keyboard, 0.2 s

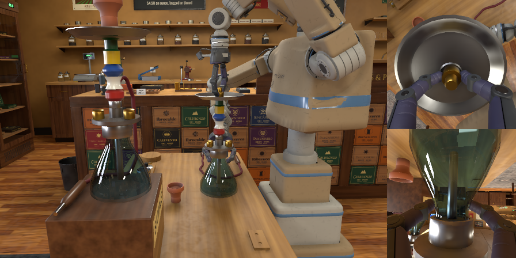R 88 341 990, -14 46 -88, 99 0 -15, 49, tips 0 -32 145, 0 34 146. L 87 98 983, 0 100 0, 46 0 89, 22, tips 0 19 145, 0 -19 145. Base. Camera 462, 0 22 97, 100 1 0

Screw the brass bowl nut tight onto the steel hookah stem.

R> x15 L> e2 x15
